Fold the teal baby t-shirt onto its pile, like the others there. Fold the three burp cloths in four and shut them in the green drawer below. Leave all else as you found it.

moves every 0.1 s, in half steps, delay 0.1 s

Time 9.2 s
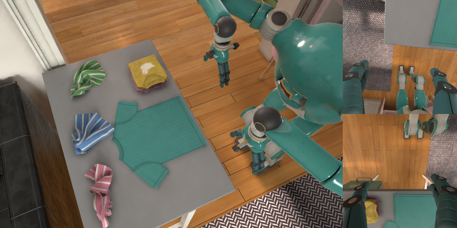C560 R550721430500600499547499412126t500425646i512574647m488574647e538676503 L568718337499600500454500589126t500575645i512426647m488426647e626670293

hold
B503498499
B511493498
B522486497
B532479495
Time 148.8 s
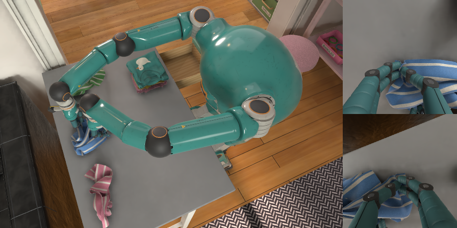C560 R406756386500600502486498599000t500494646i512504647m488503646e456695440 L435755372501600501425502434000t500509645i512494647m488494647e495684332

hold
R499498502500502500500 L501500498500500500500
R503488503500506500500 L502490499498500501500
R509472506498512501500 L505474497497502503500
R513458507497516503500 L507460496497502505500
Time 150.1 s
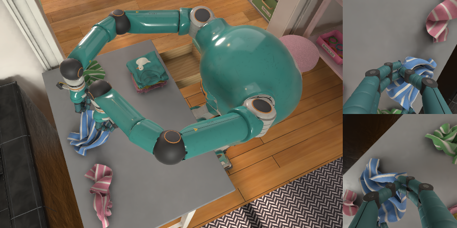C560 R420730391492600495527507596000t500494645i512504647m488503646e452684462 L446731367491600496421491440000t500506645i512495647m488495646e504665319

R562442508495536505500 L552442476497508505500
R566444507493536504500 L556444477495508505500
R568448508493536502500 L559448478495510505500
R568454508493536502500 L559454480497510505500
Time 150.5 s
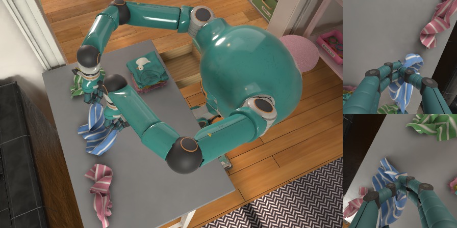C560 R434718393486599493550513585000t500495645i512504647m488503646e453679468 L458719362486599494417485446000t500506645i512495647m488495646e514658310

R569460506493532502500e506470510 L559460480497508503500
R569464506496530501500e506472510 L558464484498506501500
R568466508494528498500e506472502 L559466487498506499500
R571470506495528497500e508466500 L563470488498506499500
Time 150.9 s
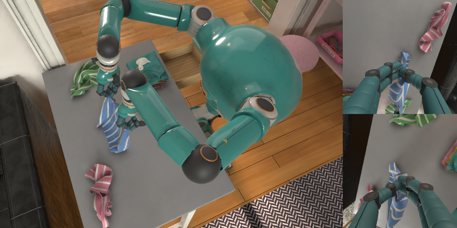C560 R448710394483598492568517571000t500495645i512504647m488503646e454673470 L470711359483598493415482451000t500506645i512495647m488495646e523653303

R576468503495526497500e512452501 L565468488498508501500
R578472504496526499500e511458497 L569472489498508499500
R578472504494526498500e511464490 L569472491498506499500
R580478503495526497500 L570478494498506499500
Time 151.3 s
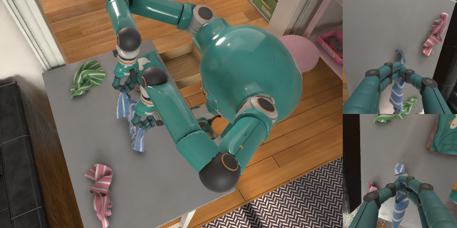C560 R467703395482598492582520554000t500495645i512504647m488502646e456664470 L487704356482598492413480456000t500506645i512495647m488495646e533650298

R576482502494526498500 L567482495498506499500e535500478
R568486499496522499500 L561486495498506499500e528506480
R552490499499516498500 L545492495
R531494500499510498500 L528496497
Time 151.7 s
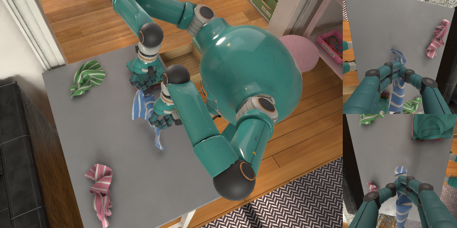C560 R479701396481598492588520542000t500495645i512504647m488502646e458659466 L498701355481598492411479459000t500506645i512495647m488495646e540650294

R514498502 L513498499500502500500
R504500501
L500500500501500498500
hold
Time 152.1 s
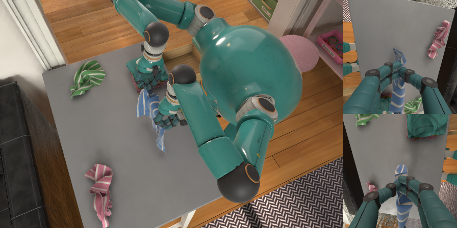C560 R481700396481598492589520540000t500495645i512504647m488502646e458658465 L499701355481598492411479460000t500506645i512495647m488495646e541650293

hold
hold
hold
hold
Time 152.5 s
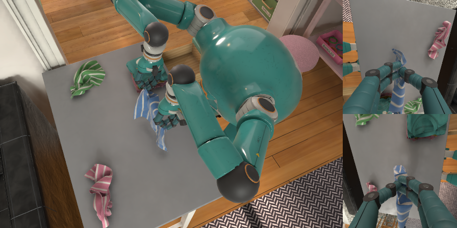C560 R481700396482598492589520540000t500495645i512504647m488502646e458658465 L499701355481598492411480460000t500506645i512495647m488495646e541650293

R501502498
hold
hold
hold
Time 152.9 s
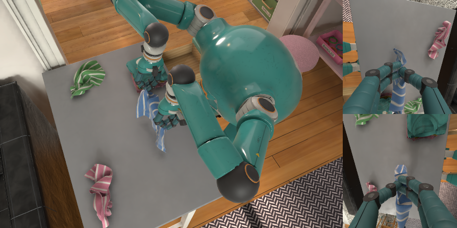C560 R481701395482598492589520540000t500495645i512504647m488502646e458658465 L499701355481598492411480460000t500506645i512495647m488495646e541650293

hold
hold
hold
hold
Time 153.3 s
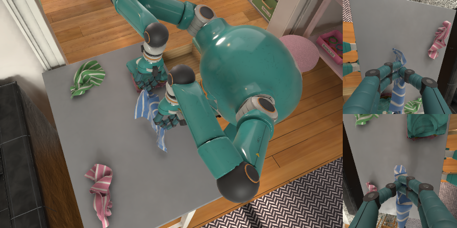C560 R481701395482598492589520541000t500495645i512504647m488502646e458658465 L499701355481598492411480460000t500506645i512495647m488495646e541650293

hold
hold
hold
hold
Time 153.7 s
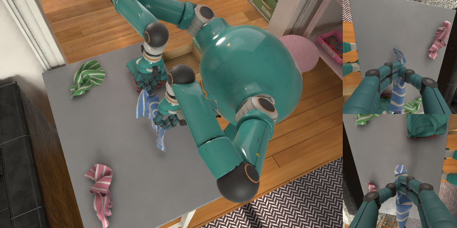C560 R481701395482598492589520540000t500495645i512504647m488502646e458658465 L499701355481598492411480460000t500506645i512495647m488495646e541650293

hold
hold
hold
hold
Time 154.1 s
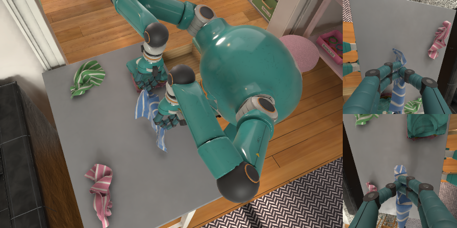C560 R481701395482598492589520540000t500495645i512504647m488502646e458658465 L499701355481598492411480460000t500506645i512495647m488495646e541650293

hold
hold
hold
R505500503501502498500 L505498503501500498500
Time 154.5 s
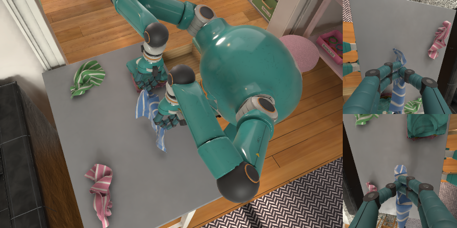C560 R481701395482598492589520540000t500495645i512504647m488502646e458658465 L499701355481598492411480460000t500506645i512495647m488495646e541650293

R511500507502502494500 L511498505502500494500
R518498511504500491500 L519500507504500491500
R522500512506500487500 L525500509505500489500
R527500513506500485500 L528500510506500487500
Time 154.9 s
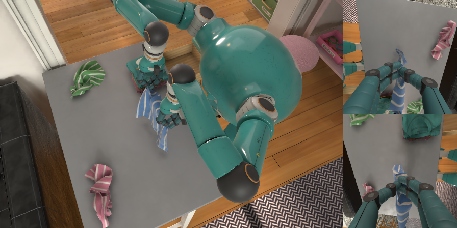C560 R485701397488599494590514540000t500495645i512504647m488502646e458658465 L503701357487599494410486459000t500506645i512495647m488495646e541650293

R529500516508500486500 L530500510506500485500
R527500515507500487500 L528500510506500485500
R522500512506500487500 L525500507506500487500
R516500510504500491500 L517500505504500491500
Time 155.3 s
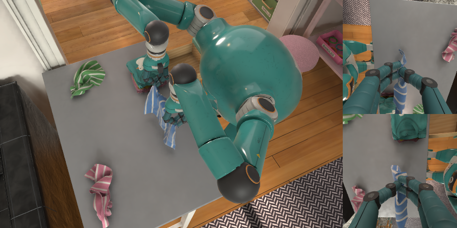C560 R490701401498600499591503541000t500495645i512504647m488502646e458659465 L509701359497600498409497459000t500506645i512495647m488495646e541650293

R511500507504500493500 L512500503504500493500
L506500502
hold
hold
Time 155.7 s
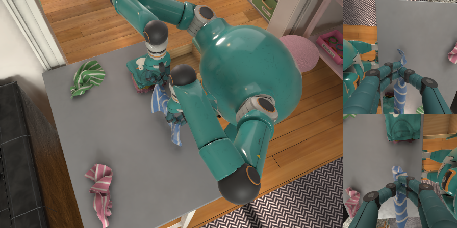C560 R492701402501600501591499541000t500495645i512504647m488502646e458659465 L511701359500600500409500459000t500506645i512495647m488495646e541651292

hold
hold
hold
hold
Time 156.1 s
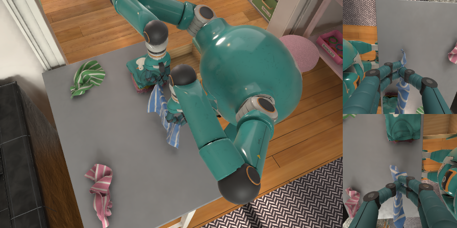C560 R492701402501600501591499541000t500495645i512504647m488502646e458659465 L511701359500600500409500459000t500506645i512495647m488495646e541651292

hold
hold
hold
hold
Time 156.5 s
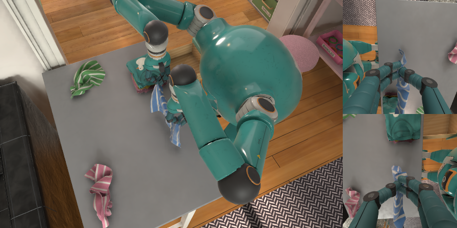C560 R492701402501600501591499541000t500495645i512504647m488502646e458659465 L511701359500600500409500459000t500506645i512495647m488495646e541651292

hold
hold
hold
hold
